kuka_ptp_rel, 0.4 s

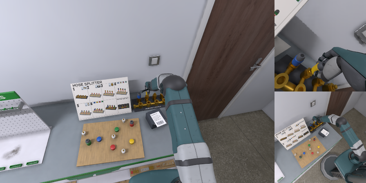R joints -5 65 73 -1 0, 774 73 128, 9 0 -100, 99 8 9, 21, tips 14 29 124, 23 65 125, 3 65 125. Torso joints 835. Base. Camera 20 172 928, 69 -1 -73, -2 -100 0

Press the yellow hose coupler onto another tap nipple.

PTP_REL {A1 -0.10, A2 2.77, A3 -3.04, A4 0.48, A5 2.96}
GRIP(6.2)
